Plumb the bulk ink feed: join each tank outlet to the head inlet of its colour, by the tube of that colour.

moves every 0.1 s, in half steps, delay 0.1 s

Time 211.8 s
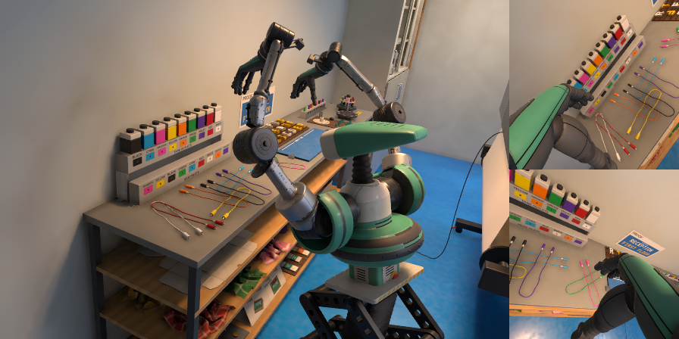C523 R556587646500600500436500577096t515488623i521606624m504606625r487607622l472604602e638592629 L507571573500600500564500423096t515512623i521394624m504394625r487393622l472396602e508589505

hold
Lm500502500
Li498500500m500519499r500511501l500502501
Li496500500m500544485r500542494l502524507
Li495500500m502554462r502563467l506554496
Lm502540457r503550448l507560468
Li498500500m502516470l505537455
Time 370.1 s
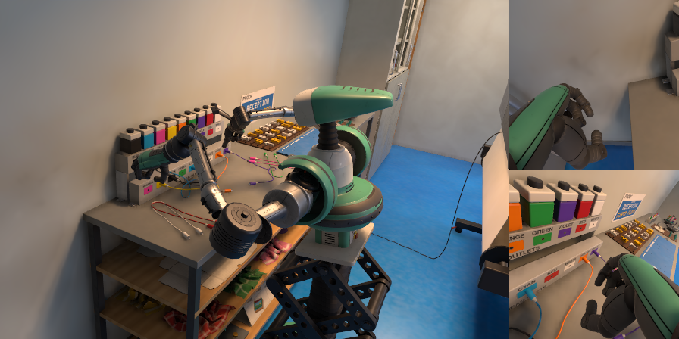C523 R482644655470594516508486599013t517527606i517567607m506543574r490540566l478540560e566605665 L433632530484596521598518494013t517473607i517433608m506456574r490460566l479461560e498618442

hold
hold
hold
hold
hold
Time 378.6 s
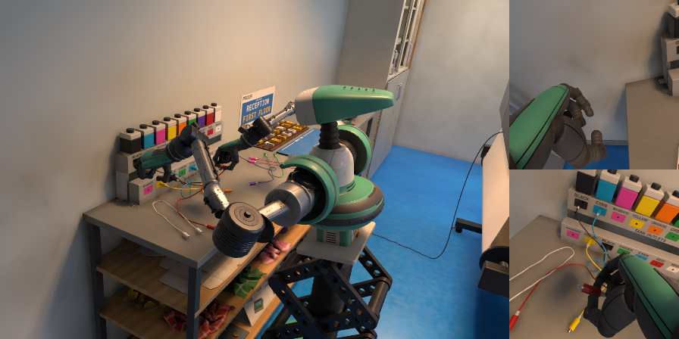C523 R484648599479593471419500559000t519537605i518558607m506545562r490543555l478542551e567596665 L434633532484596522598517494013t517473607i517433608m506456574r490460566l479461560e500618445

R498492600504570497500e505484496
R498500600502568496500e498492495
R497504599502568496500e492494494
R497510599502570496500e484498492
R495514598503570495500
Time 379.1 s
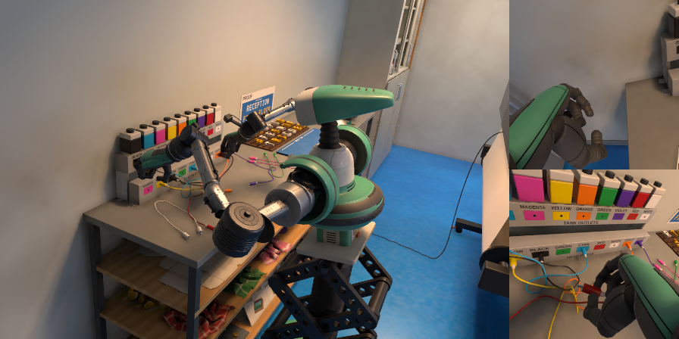C523 R482647625467594489469500595000t519537605i518558607m506545562r490543555l478542551e569593665 L434633532484596522598517494013t517473607i517433608m506456574r490460566l479461560e500618445

R493522597503570495500
R491530597502570496500
R489540591502568496500e462518487
R488550586500568496500t502524483i506477483e451526482
R485558578501566498500t501520487i504480486e446532482
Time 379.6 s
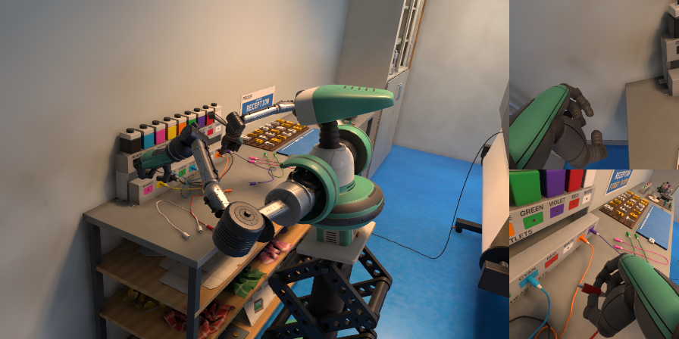C523 R480654651470595510531500595000t519537605i518558607m506545562r490543555l478542551e561596663 L434632532484596522598517494013t517473607i517433608m506456574r490460566l479461560e501618445

R484572566501560498500t502522486i505478485e447546480
R481578555501548498500t502524483i505476483e451546477
R484580541501528498500t502525482i505476482
R486570527i506476481
R491552513
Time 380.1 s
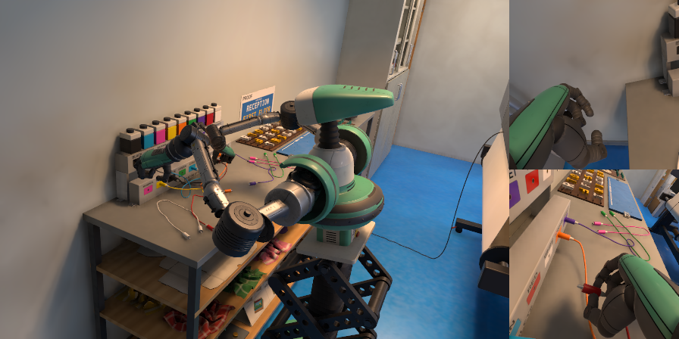C523 R475674666479595521567499574000t519537605i519558607m506545562r490543555l478542551e549607657 L433633532484596522598517494013t517473607i517433608m506456574r490460566l479461560e501618445

R495532506t503525482
R496514503t503524484i506477483
Rt502520487i505480486m500501499l500500499
Rt501516491i504483490m500501498r499501499
Rt500512494i503487493
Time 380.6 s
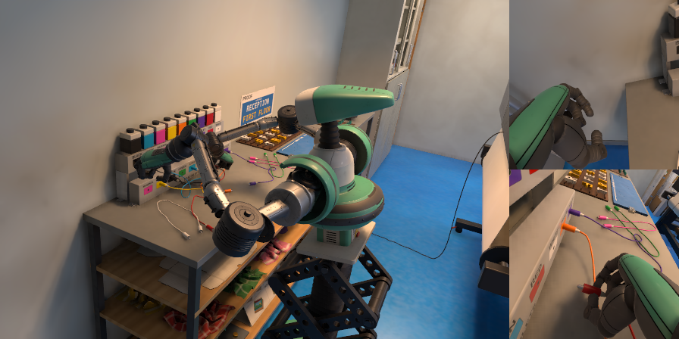C523 R474680668478595521567499574000t519537605i518558607m506546562r490544555l478542550e547612656 L434633532484596522598517494013t517473607i517433608m506456574r490460566l479461560e501618445

Rt500511494m500499500
Rt500512493l501500501
R496500503500498500500m500500502r500499501
R486500506500490500500
R474500511500486500500
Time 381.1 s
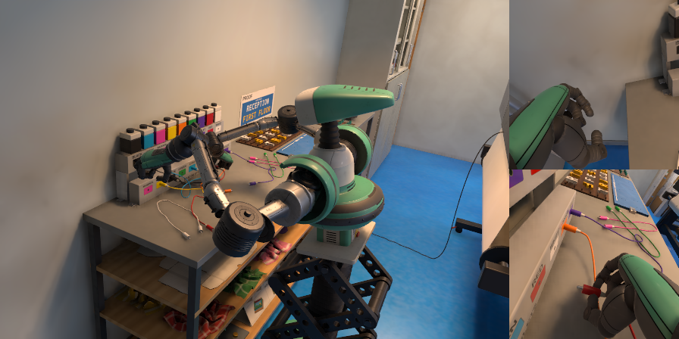C523 R474680668478595521566499575001t518536606i518558607m506545562r489543555l478543550e547612656 L434633532484596522598517494013t517473607i517433608m506456574r490460566l479461560e501618445

R464500518500484500500
R461500518500488500500
R464498518t501514493i503486492l500499500e479504480
R472498515i503487492e480504481
R481498511t501512494i503488493e487504486
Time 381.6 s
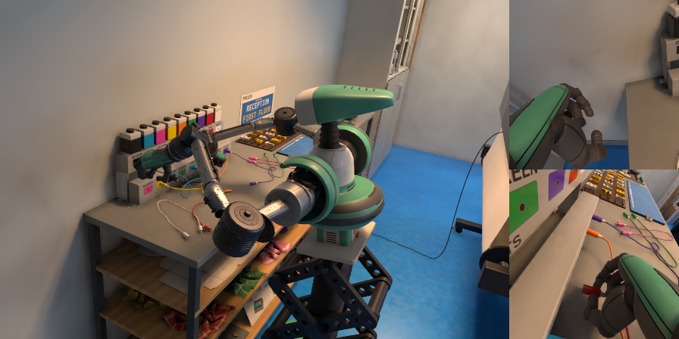C523 R464680672476595518558499581001t518536606i518558607m506546563r489543556l478542551e543613653 L434633532484596522598517494013t517473607i517433608m506456574r490460566l479461560e501618445

R488498505
R494500504
R494498504499498502500
R492498503501498503500
R489498503503494504500t504513493
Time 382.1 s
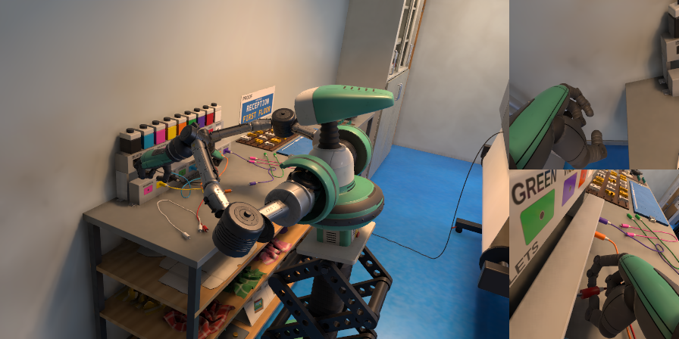C523 R461680674476595518558500582000t516536606i528556607m506546563r489543556l477542551e541614651 L434633532484596522598517494013t517473607i517433608m506456574r490460566l479461560e500618445

R487500503505486507500
R489500503504486509500t506513493i494488492
Rt507516491i494485489
Rt509518489i498481487
Rt510522487i503480486
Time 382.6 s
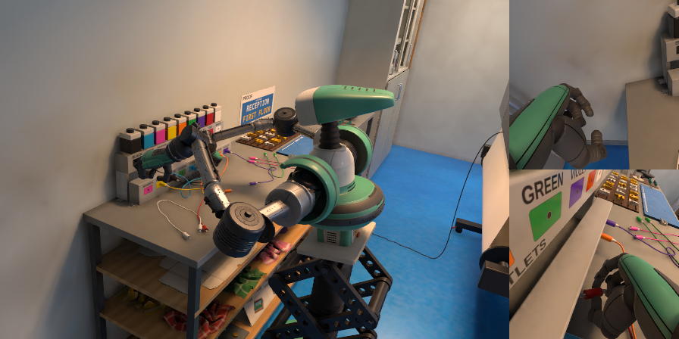C523 R460680674470593518551500586001t513536605i519558607m506546563r489543556l477542551e543614653 L434632531484596522598517494013t517473607i517433608m506456574r490460566l479461560e500618445

Rt511524484i505478484
R498500504t511526483i505476482
R503500499
R513500497
R527500491499506497500
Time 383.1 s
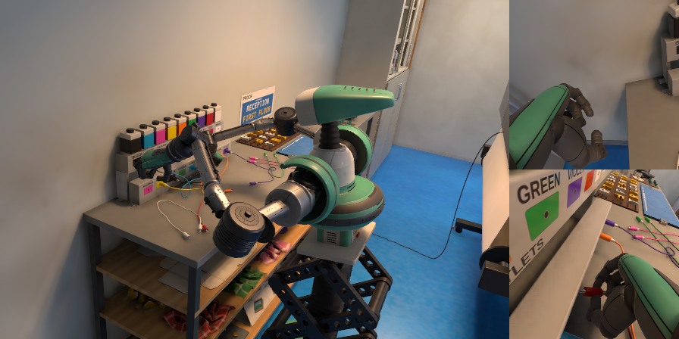C523 R460680673469593518551500586000t516536604i519558607m506546563r489543556l477542551e543613653 L434632531484596522598517494013t517473607i517433608m506456574r490460566l479461560e500618445

R539500486499510497500
R544498480497516496500t503522486i505478484e511492510
R544498480496522495500t500518490i504481487m500500498r500501499l500501499e505488503
R537498481496520494500t499513494i504484490r500501498e502496501
R528498485498516495500t499515492i504483488m500500499r500501499e502500501
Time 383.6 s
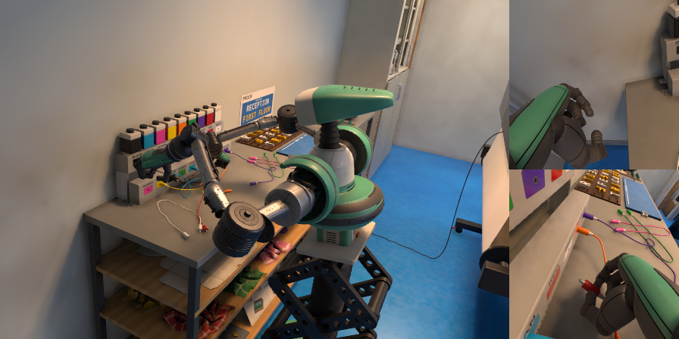C523 R471680669474594520562500579000t524537605i518558608m506546561r490543555l477542550e546611656 L434632532484596522598517494013t517473607i517433608m506456574r490460566l479461560e500618445

R520500492499510497500t499516491m500500501l501500500
R511500497498506499500t498513494i503486491m500500501
R505500498t498510495i503488492
Rr500500501l501500501
Rt498511494i501487491
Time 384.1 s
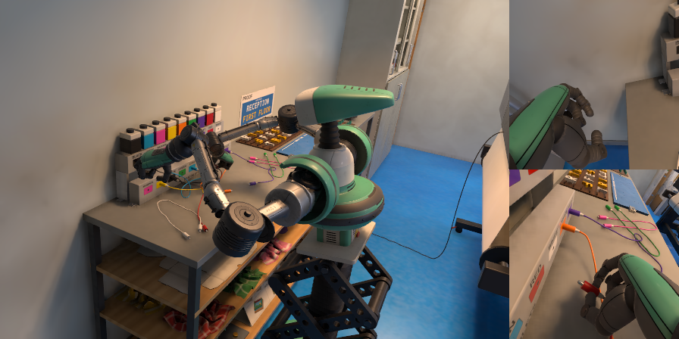C523 R474680668477595521567500574001t522536606i522558608m506546562r490544555l478542550e547611657 L434633532484596522598517494013t517473607i517433608m506456574r490460566l479461560e501618445

hold
hold
hold
R492500503498498495500
R482500509494496490500
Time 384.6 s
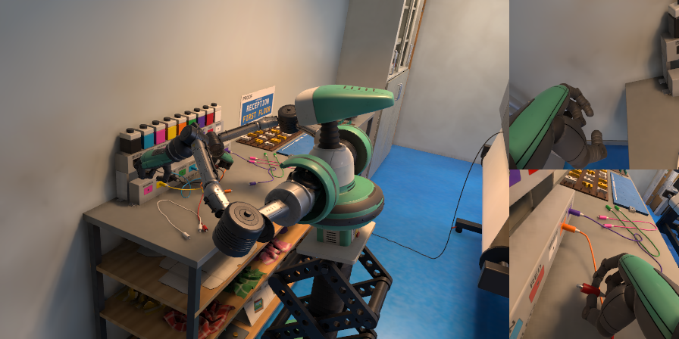C523 R474680668478595521567499575002t520535606i521558607m506546562r490544556l478542551e547611657 L434633532484596522598517494013t517473607i517433608m506456574r490460566l479461560e501618445

R469500516492494485500
R461500518491490482500
R466500514492490485500t501514493i500486491m500499501r500499500
R477500511495494488500t502517491i501484489
R487498507496498494500
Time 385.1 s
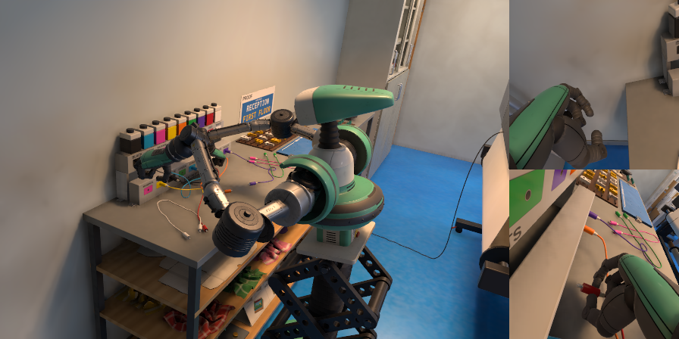C523 R467680671490599512561496579001t521536606i520558607m506545562r490543556l478542551e539615649 L433633532484596522598517494013t517473607i517433608m506456574r490460566l479461560e501618445

Rt501512494i502488493r500500499
Rt500512494
hold
R500498500
R496498500502494501500
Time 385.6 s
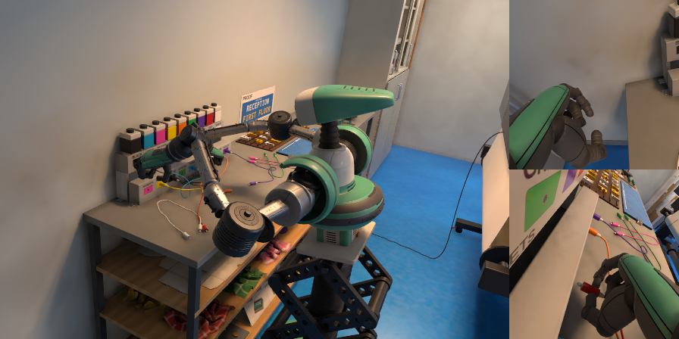C523 R466680672492599511561496579001t522536606i521558607m506545563r490543555l478542551e537616647 L434633532484596522598517494013t517473607i517433608m506456574r490460566l479461560e500618445

R490498502502490501500
R490498502501490503500
R493498501499492502500
R494498504
R492500503
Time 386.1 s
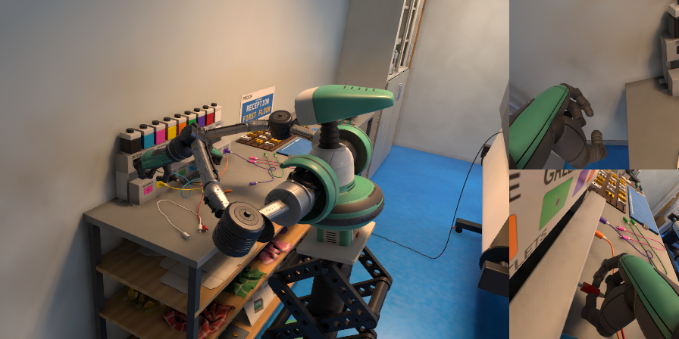C523 R464680672490599511555496583001t521536606i521558607m506545563r490543555l478542551e538616647 L434633532484596522598517494013t517473607i517433608m506456574r490460566l479461560e501618445

R493500501
R495498502
R494498504502500501500
R492500503504498506500t500513493i501486491
R488500505511494519500t501516491i501484489
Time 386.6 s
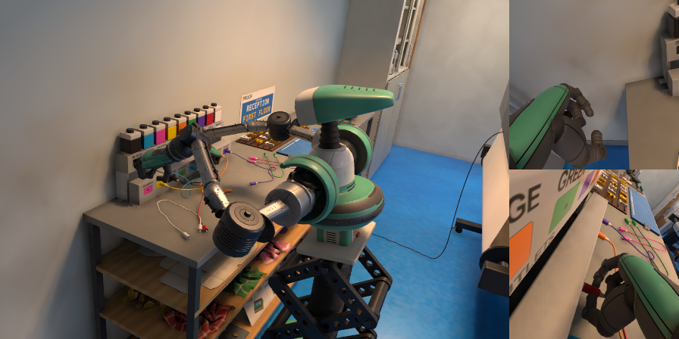C523 R462680673490599512555496583001t521536606i521558607m506545563r490543555l478542551e536616646 L434632531484596522598517494013t517473607i517433608m506456574r490460566l479461560e500618445

R486500506516490531500t501519488i503482487e530476533
R487500503513492527500t502522487i505480486
R490498502t502524485i505478484
Rt502525482i506476481
hold
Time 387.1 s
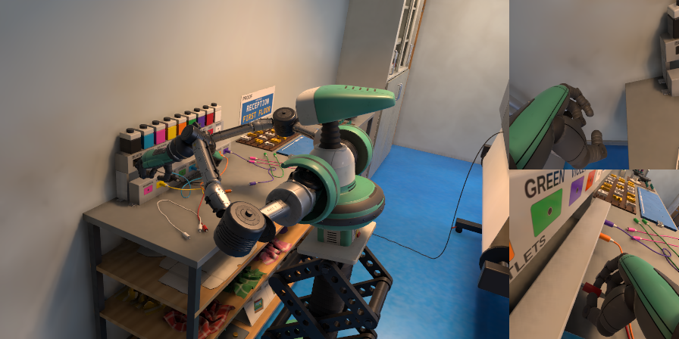C523 R460680673473594519552498586000t520537606i518558607m506545563r490543555l478542551e541613651 L434632532484596522598517494013t517473607i517433608m506456574r490460566l479461560e501618445

hold
R487498504500502500500
R481498506499506497500
R477498506497508496500
R476500508499508497500
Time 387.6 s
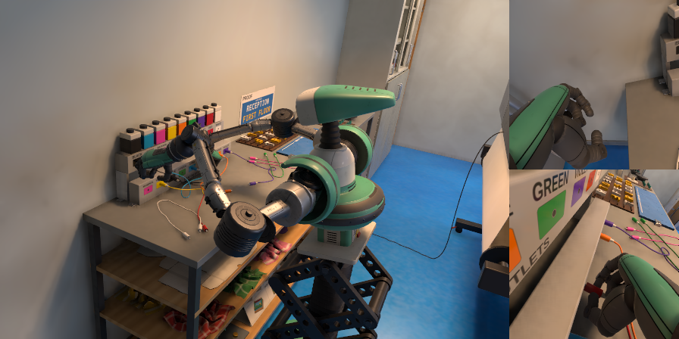C523 R459680674475595519554497584000t518538605i518559607m506545563r490543555l478542551e540614650 L434632531484596522598518494013t517473607i517433608m506456574r490460566l479461560e501618445

R480500508500506500500
R485500503
hold
hold
R492498503500494500500
R499498502500490500500
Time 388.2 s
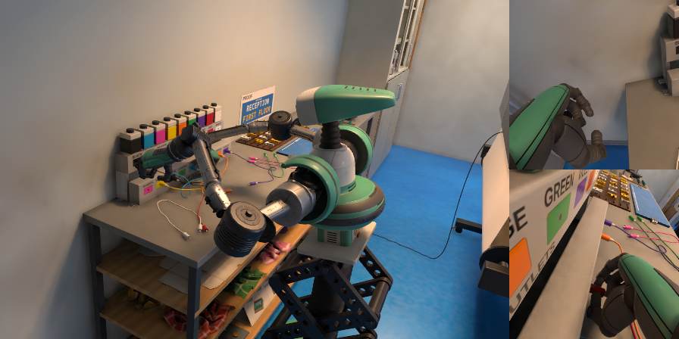C523 R458680674476595520558498582000t516540603i518561607m506545563r490543555l478542551e537616646 L434632531484596522598518494013t517473607i517433608m506456574r490460566l479461560e501618445

R504498500500488500500
R508498497501490498500
hold
R504496497498498499500
Rt503521485i506475483
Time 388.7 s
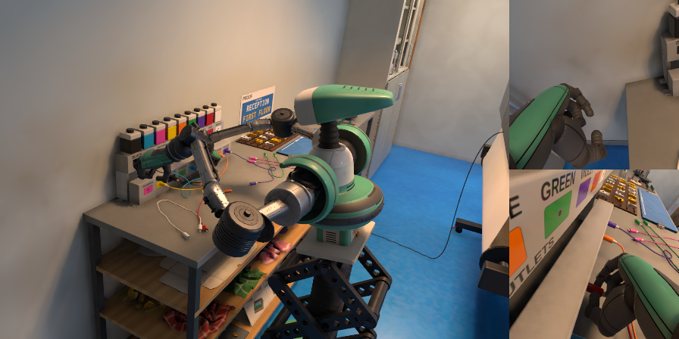C523 R459680674474595518551497586000t518539604i518560607m506545563r490543555l478542551e540614650 L433633532484596522598517494013t517473607i517433608m506456574r490460566l479461560e501618445

Rt503522485
Rt502518488i504479487
Rt501507496i502492496
R503498499t500499500i500500499
Rt500499500i499501499
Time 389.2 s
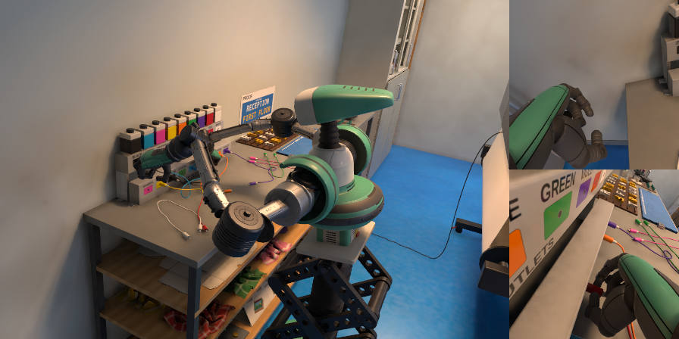C523 R459680674475595518551498586000t518538604i519561608m506545563r490543555l478542551e541614651 L433633532484596522598517494013t517473607i517433608m506456574r490460566l479461560e501618445

R500500500t500499500i499501499
Rt500498500i499501499
Rt500494500i500505499m500500502r500499501l500499501
Rt500491501m500499506r500497503l501497503
Ri500503500r500499505l501497504
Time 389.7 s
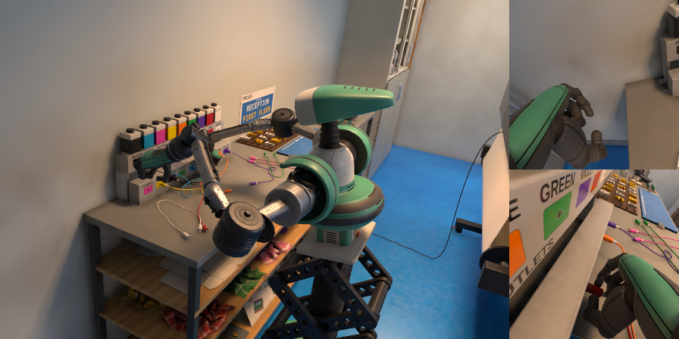C523 R459680674475595518551498586005t518534605i518564607m506545563r490543556l478542551e540614650 L434633532484596522598517494013t517473607i517433608m506456574r490460566l479461560e501618445

R503498499m500500506r500499504l501499505
R513496493t500499501i500499501m500500506r500499506l500500504
R528490485r500499505l500500502
R549476474t499500501r500500504l500500502
R566460464500496500500m500500501r500500502e550458539
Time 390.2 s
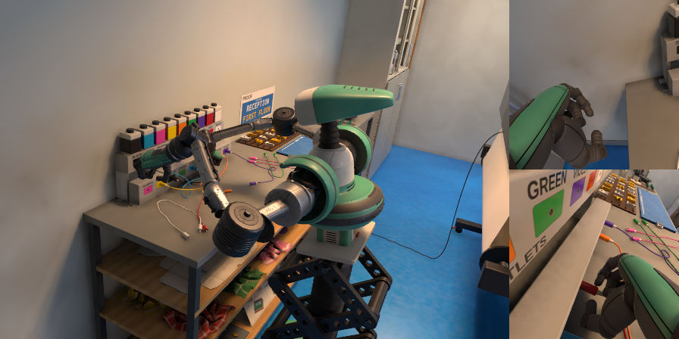C523 R462679673474595518551498586013t518527606i518567608m506544573r490540564l478539557e543613653 L433633532484596522598517494013t517473607i517433608m506456574r490460566l479461560e501618445

R559442458500476500500l500500502e562448541
R542432454500454500500e569444537
R519442436500440500500
R502460418500436500500l501500501
R489472407499436502500
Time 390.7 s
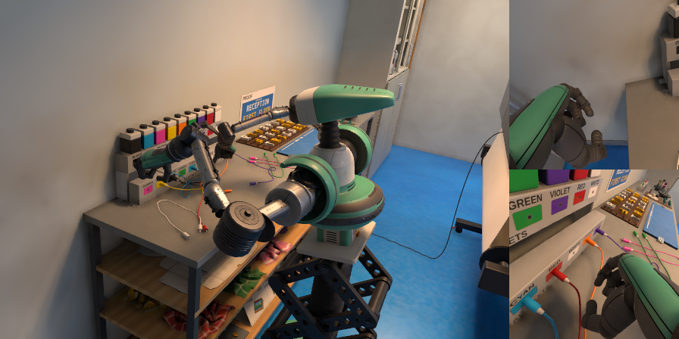C523 R474666660469595511525497597013t517527607i518566608m506544574r490540566l478539559e558600662 L434632532484596522598517494013t517473607i517433608m506456574r490460566l479461560e501618445

R485480402497434501500e518486505
R486484403497434501500e513488502
R486486405499434502500e510494503
R484486404499436502500e503494499
R482492403497436501500e498500499
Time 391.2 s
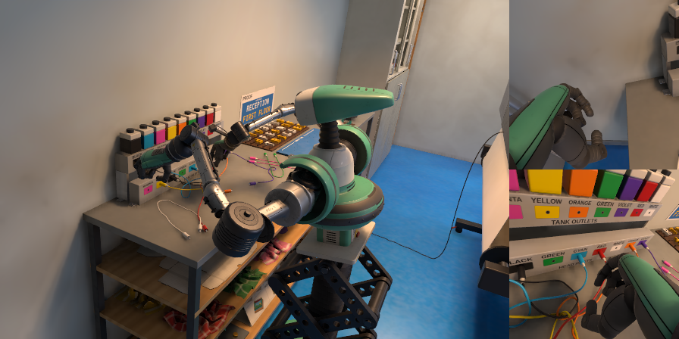C523 R470660634468594491466497594013t517527607i518566608m506544574r490540566l479539560e563597664 L434632532484596522598517494013t517473607i517433608m506456574r490460566l479461560e501618445

R480492402497434501500e495500497
R480494402497434501500e490506497
R480492402497434501500e487506495
R480494402496434500500e477506488
R479496404496436500500e471508485
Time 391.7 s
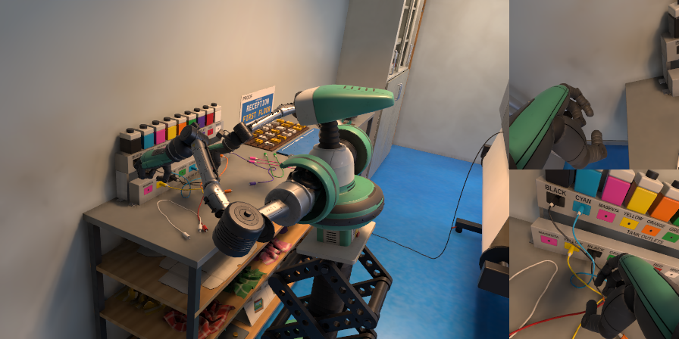C523 R466658608479594474419498558013t517527607i518566608m506544574r490540566l479539560e560597662 L434633532484596522598517494013t517473607i517433608m506456574r490460566l479461560e500618445

R478498403496436500500e463510479
R478504401496434500500e455518475
R477506401497434501500
R477510401497436501500
R477516401496436498500
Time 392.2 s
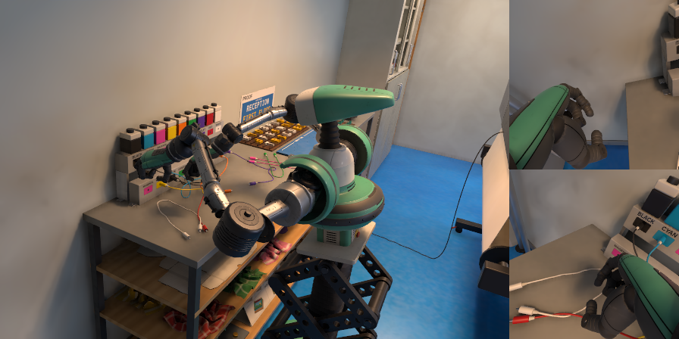C523 R462658581498594465400499502013t517527607i518566608m506544574r490540566l479539560e550601656 L434633532484596522598517494013t517473607i517433608m506456574r490460566l479461560e500618445

R478524403496434498500
R479532404496436498500
R480546411496442498500
R485560420498450499500
R491566444500470500500e467550436
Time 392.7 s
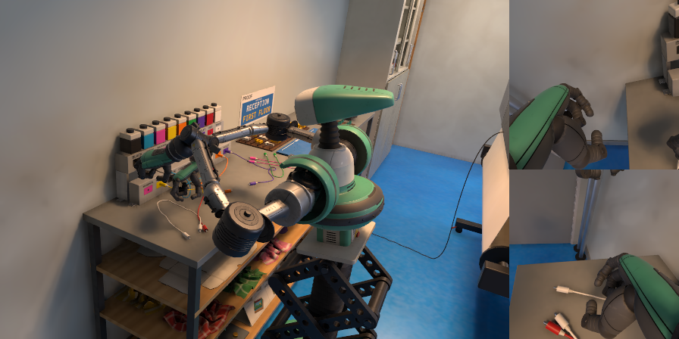C523 R457665556520593468415500447013t517527607i518566608m506544574r490540566l479539560e532618640 L434633532484596522598517494013t517473607i517433608m506456574r490460566l479461560e500618445

R495562466500488500500e485532463
R497546487
R500532496
R500514500
hold
